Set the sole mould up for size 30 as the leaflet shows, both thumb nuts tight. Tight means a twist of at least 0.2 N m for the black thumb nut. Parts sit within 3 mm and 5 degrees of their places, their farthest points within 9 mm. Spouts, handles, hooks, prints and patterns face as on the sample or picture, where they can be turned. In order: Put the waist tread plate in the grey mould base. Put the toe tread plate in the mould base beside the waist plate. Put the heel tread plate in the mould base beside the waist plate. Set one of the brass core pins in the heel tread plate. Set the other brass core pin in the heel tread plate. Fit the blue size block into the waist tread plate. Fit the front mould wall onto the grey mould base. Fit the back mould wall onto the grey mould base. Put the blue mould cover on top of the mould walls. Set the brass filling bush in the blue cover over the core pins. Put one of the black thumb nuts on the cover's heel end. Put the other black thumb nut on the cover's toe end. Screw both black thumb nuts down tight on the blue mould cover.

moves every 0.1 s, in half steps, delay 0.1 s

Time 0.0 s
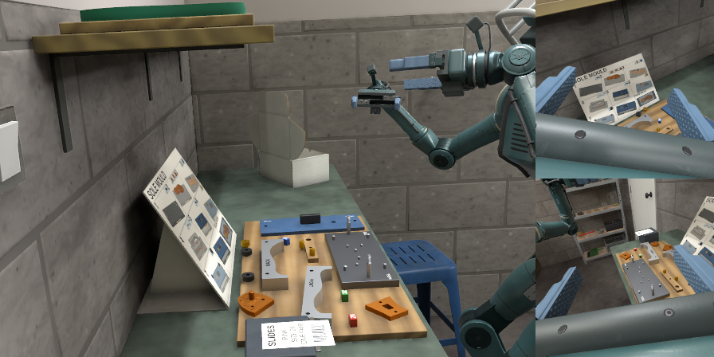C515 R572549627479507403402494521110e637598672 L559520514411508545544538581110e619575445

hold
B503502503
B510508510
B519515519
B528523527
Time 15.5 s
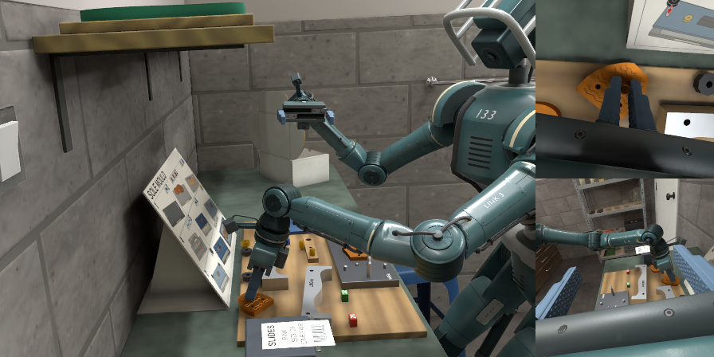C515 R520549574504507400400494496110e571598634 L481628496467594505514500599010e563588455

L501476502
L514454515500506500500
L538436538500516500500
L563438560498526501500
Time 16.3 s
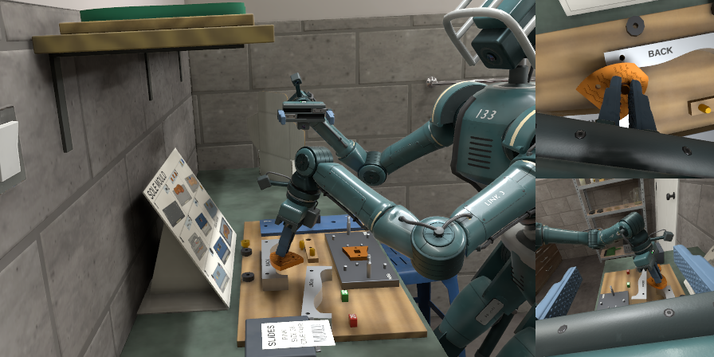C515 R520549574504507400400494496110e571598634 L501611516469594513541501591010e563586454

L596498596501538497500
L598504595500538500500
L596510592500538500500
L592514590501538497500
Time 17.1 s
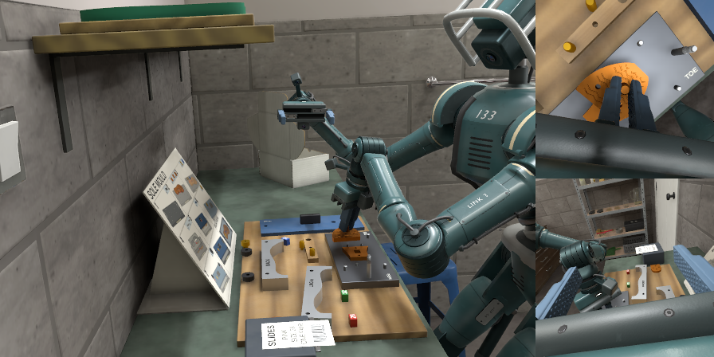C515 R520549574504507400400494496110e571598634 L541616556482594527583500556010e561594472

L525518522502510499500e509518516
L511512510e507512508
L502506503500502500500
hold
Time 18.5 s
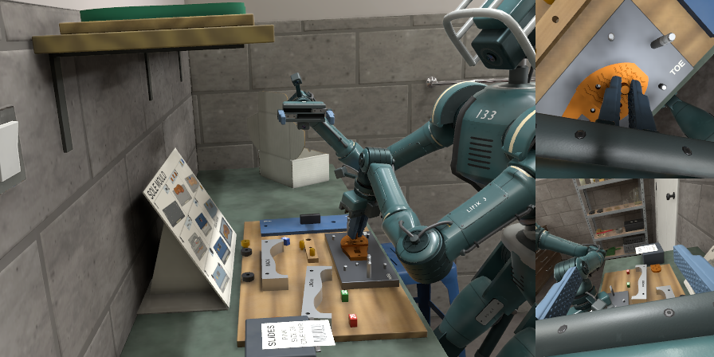C515 R520549574504507400400494496110e571598634 L545622559483594529585499552010e563598474

hold
hold
hold
R499500498505500497460 L500502500500500500540
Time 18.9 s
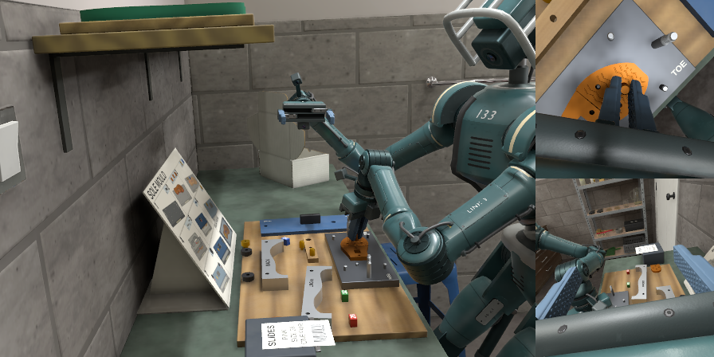C515 R520549574504507400400494496110e571598634 L545623559483594529585499552010e564598474

R498504497510502494460 L500500500500500500540
R496520493519506489460 L500498500500500500540
R496538489527508482460 L500496500500500500536
R495550487532510479460 L497486495499496498500
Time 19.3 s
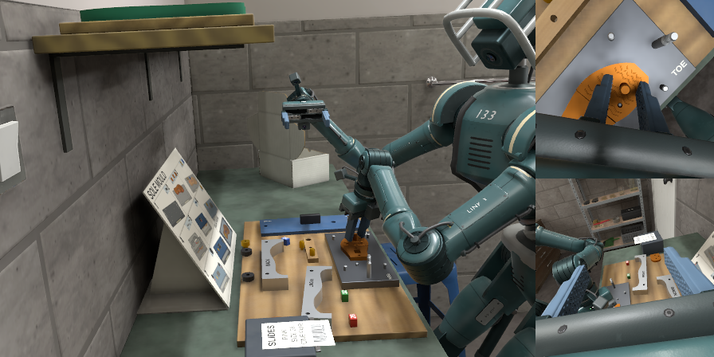C515 R519552573502518402400501498085e571596635 L545623559483594529585499552034e564598474

R494556485534514480460 L491476484500488496500
R493558488534516480460 L478470462498468489500
R494558490533516481467 L465470437497450483500e486468469
R494560490531518482500 L457476423495440480500e478444448
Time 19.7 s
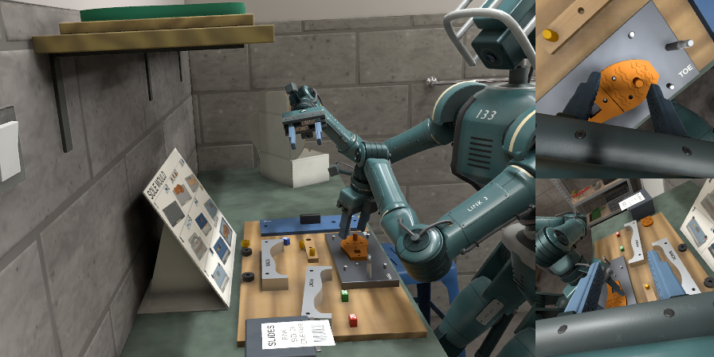C515 R518564570496543410402516512049e571592639 L541618553484596525575495566056e563596473

R493562488531518482500 L454482418493434481500e480436442
R494560490530520484500 L453488416492430482500e487442447
R495560491531522486500 L452492415491430484500e493450453
R493560492530522487500 L451494417490430487500e497452455
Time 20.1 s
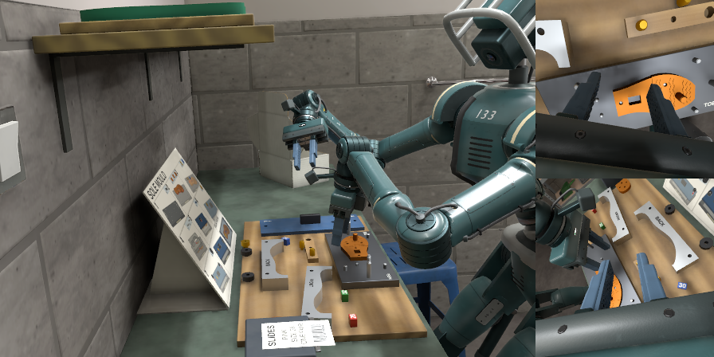C515 R516578567491564423408524531029e571590641 L531614535488599513531492595056e559584461

R492560491528524488500 L453496416491430489500e499450459
R494560490529526490500 L453498416490428492500e502456464
R495560491527526491500 L452500415490428494500e504470472
R493560492525526492500 L451500417487430498500e503468477
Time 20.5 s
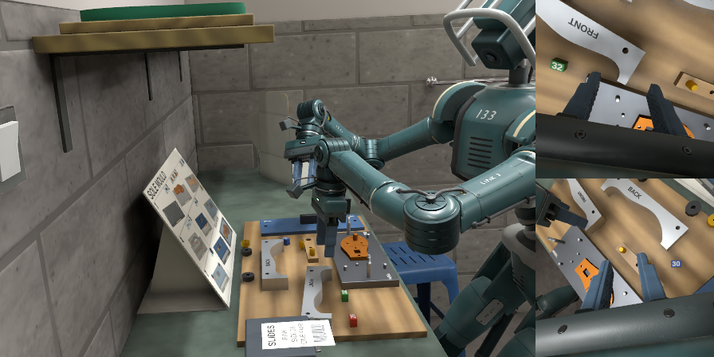C515 R514593565483581444420521556029e569589639 L519613513493600498470499595056e559572450

R493560492526526494500 L451502417486430499500e503472482
R494560494526526496500 L450504416488428503500
R494560494524526497500 L453506416487430505500
R496560493522526498500 L453508416485430506500
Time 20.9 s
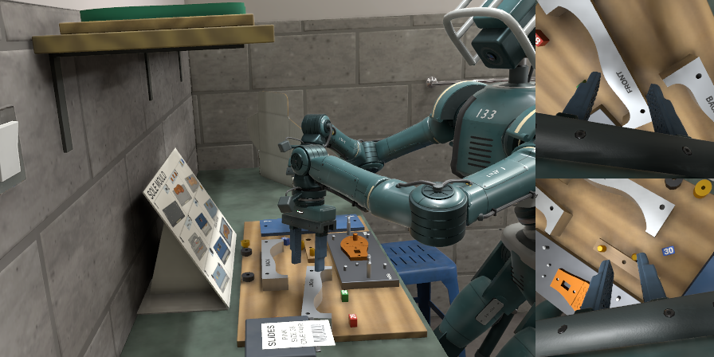C515 R513605564478590463432513572029e568590636 L510614497496599487429507570056e560569447

R495556496521524499500 L453510416484432509500
R497546495514518501500 L456512421486434511500
R498536497510512501500 L457514428486438511500
R499526498507508500500 L464518440487450510500
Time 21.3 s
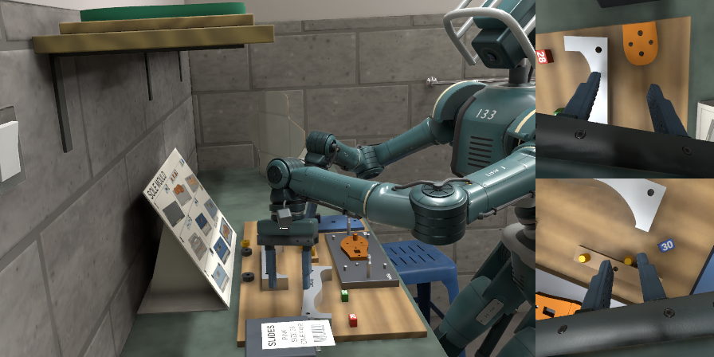C515 R512616563473594480445502583029e566592632 L500616478500597474403507524056e560568447

R497516499 L473520453489464509500
L483518471492478507500
L492516486496488505500
L497510495
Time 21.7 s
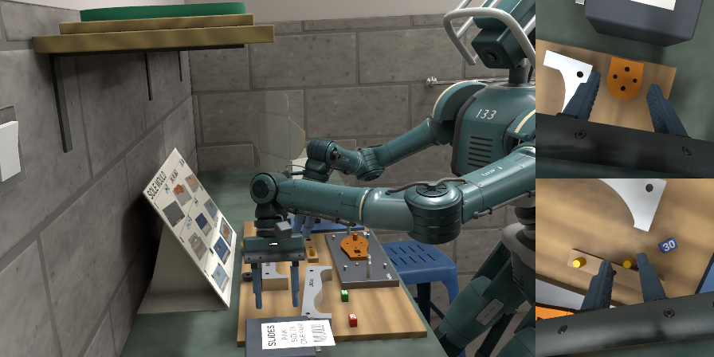C515 R512620562473595483447500585029e566593630 L495620469502595468400502499056e559569449

hold
hold
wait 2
L500510500
L500520500
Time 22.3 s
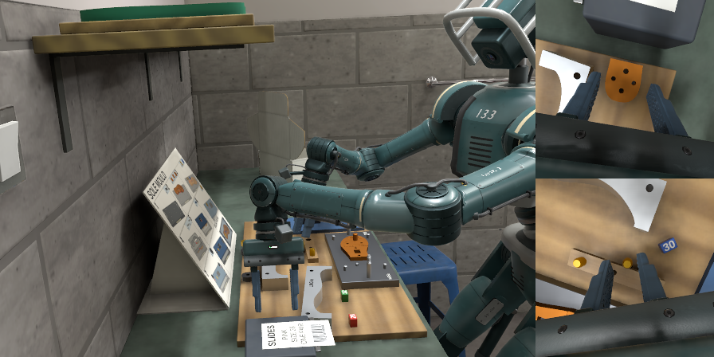C515 R512619562473595482447500585029e566593630 L495621469502594467400501498056e559569450

L500528500
L500530500
L500528500
L500522500
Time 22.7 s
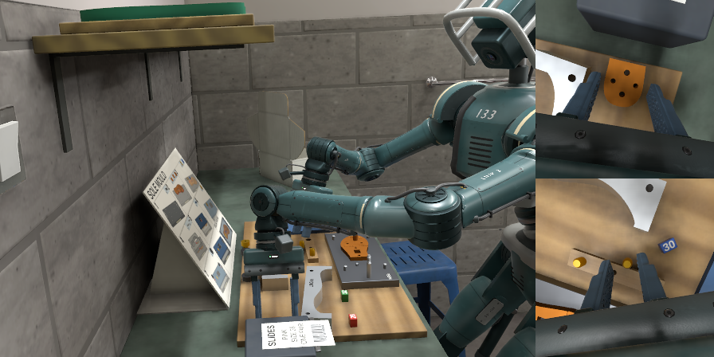C515 R512619562473595482447500585029e566593630 L495626469502594467400502498056e559572450

L500514500
hold
hold
hold
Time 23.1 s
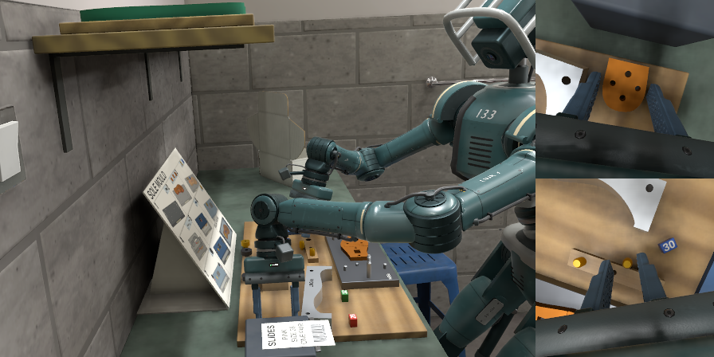C515 R512619562473595482447500585029e566593630 L495630469502594467400501498056e559573451

L500500500500498500486
hold
hold
hold
hold
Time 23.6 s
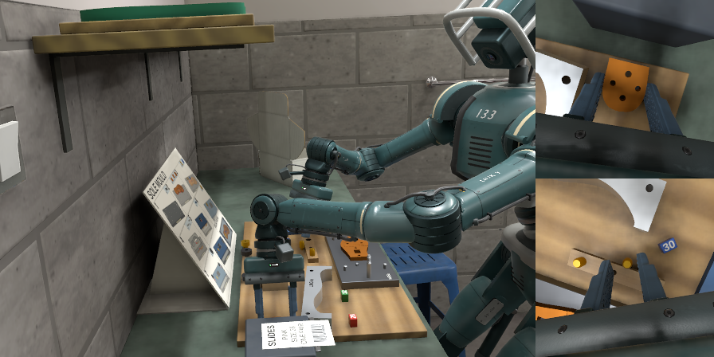C515 R512619562473595482447500585029e566593630 L495630469502594467400501497048e559573451

L500498500500500500493
L500498500501500502504
hold
L500492500
L498478501
L505462509500514500500
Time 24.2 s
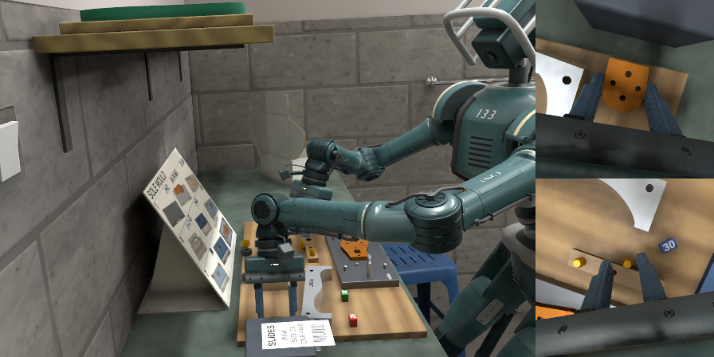C515 R512619562473595482447500585029e566593630 L495628469502595468400501497048e559572450

L519452524499540498500
L530454536499562498500
L537464543500572500500
L539472547500578500500
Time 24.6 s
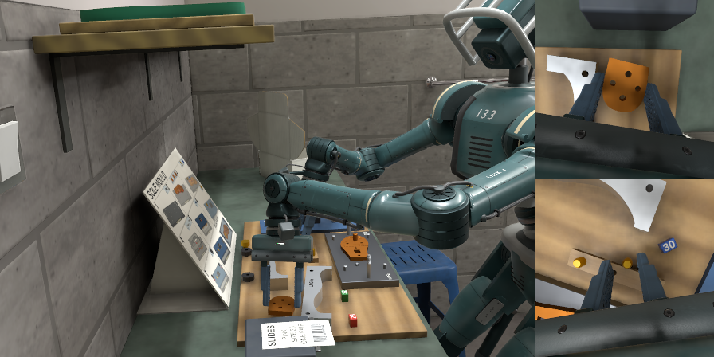C515 R512619562473595482447500585029e566593630 L498620474493595468403501525048e561569445

L538476549500582500500
L539478551502580499500
L542480552501580497500
L542482552500580500500
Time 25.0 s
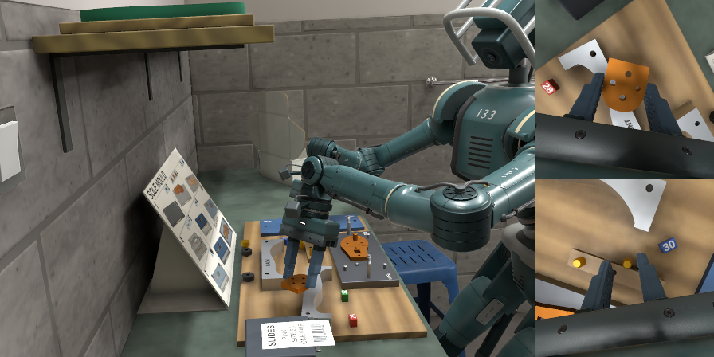C515 R512619562473595482447500585029e566593630 L508614486474595481441501581048e567566436

L542484552500582500500
L543486554500582500500
L543488554500580500500
L545490552499580498500e507490489
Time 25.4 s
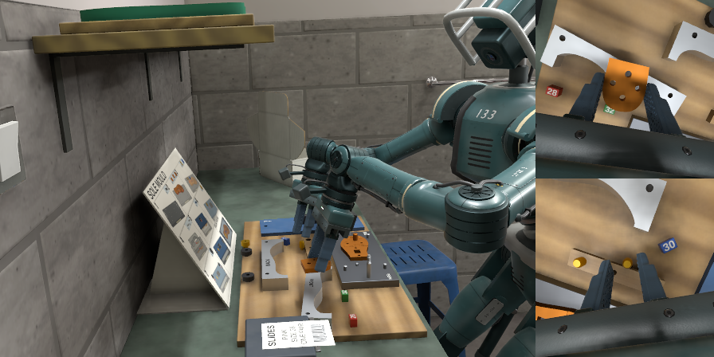C515 R512619562473595482447500585029e566593630 L516610496468595497493500600048e569566432

L547490551499582498500e505490492
L549494552502582499500e504494495
L549498552502580499500e502502496
L549500552500582500500
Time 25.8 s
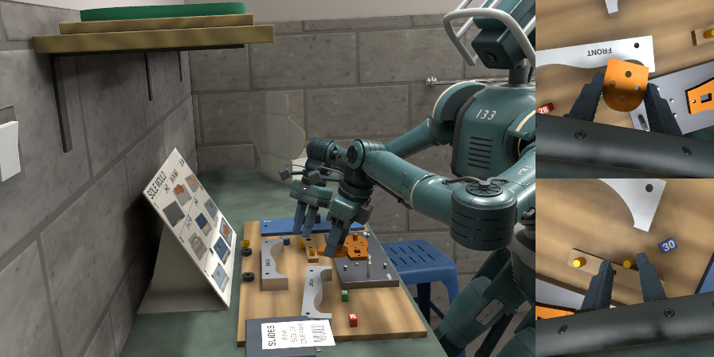C515 R512619562473595482447500585029e566594630 L528609510474595519559500581048e571564430

L551504551500582500500
L549512548500580500500
L547522544500576500500
L540534537500562500500
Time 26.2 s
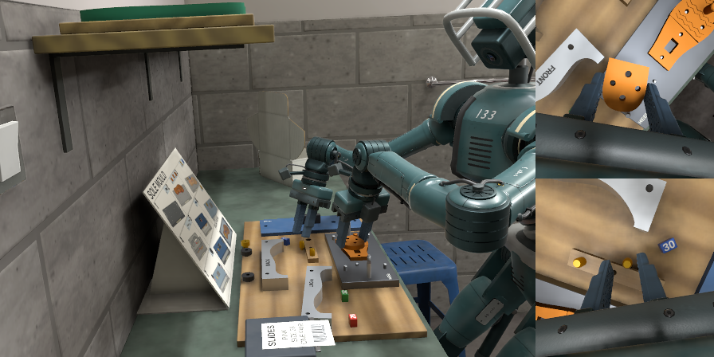C515 R512619562473595482447500585029e566594630 L537610520488595530592500538048e569566433

L529544525502544499500
L515542514502524499500
L505532504500510500500
L500518500
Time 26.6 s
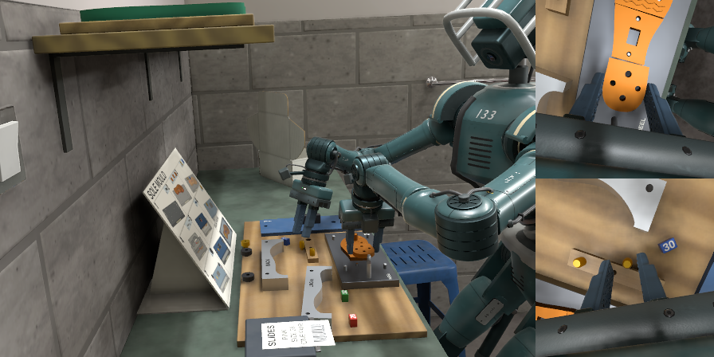C515 R512619562473595482447500585029e566594630 L544618526500594533600499504048e567571436

L500508500
hold
hold
hold
R501508502 L499502498500498500500
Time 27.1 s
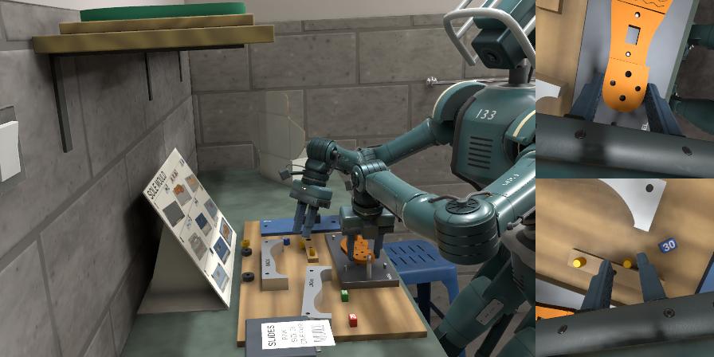C515 R512619562473595482447500585029e566594630 L544621526500595533600499503048e567572436

R501516502 L500506500
R501520502 L500510500
R501522502 L500512500
R500520500 L500514500
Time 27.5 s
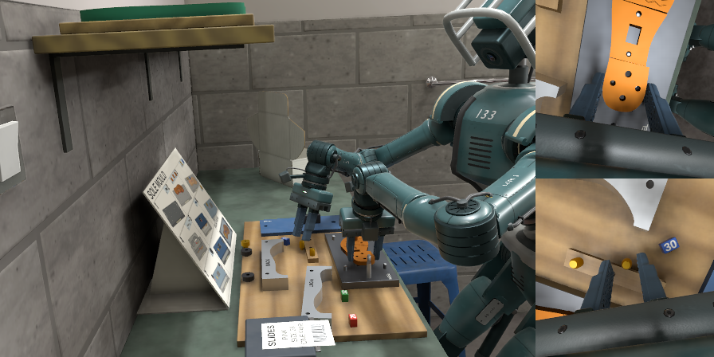C515 R512623563473595482447500585029e568595631 L544623526500595533600499504048e568573436

R500516500 L500512500
R500510500 L500510500
L500508500
L500504500
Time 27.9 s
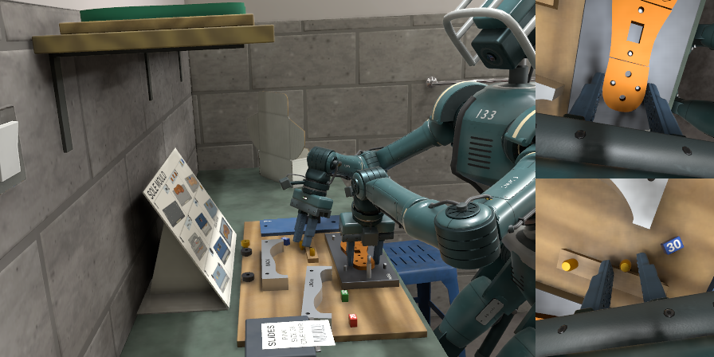C515 R512626563473595483447500585029e568596631 L544625526500595533600499504048e568574437

hold
hold
R500500500500502500480 L500502500500500500510
L500500500500500500509
hold
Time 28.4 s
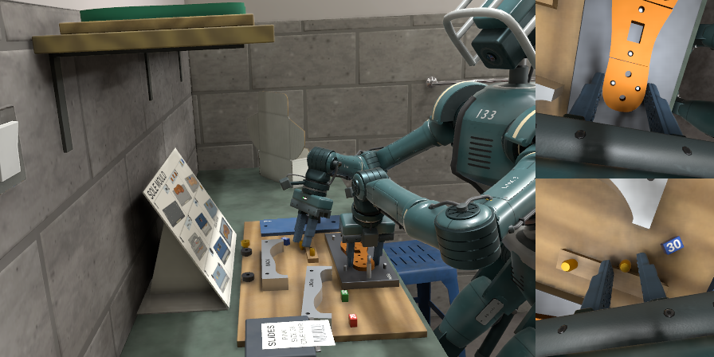C515 R512626563473595483448500585028e568596631 L544626526499595532600500504052e568574437

L499496498
L495488496500498500500
R500498500 L488476491497492499500
R502486496500498500496 L469464479496480500500
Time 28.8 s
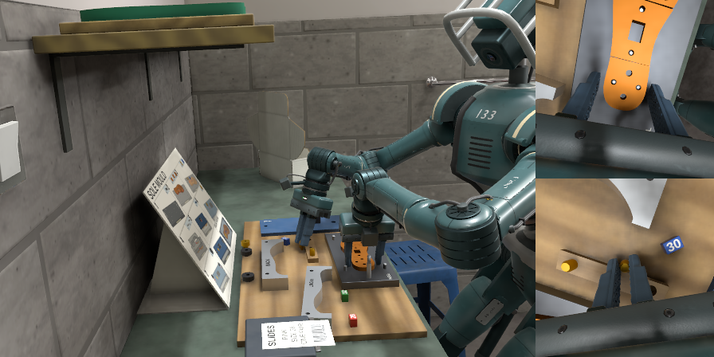C515 R512626563473595483448500585012e568596631 L544624525499595533600500504057e568574436

R507472489500496500500 L448458463491468501500
R524460470500488500500 L435458452489460502500
R541456448500482500500 L430460448490456503500e499464491
R556462430500476500500 L426464446491452505500
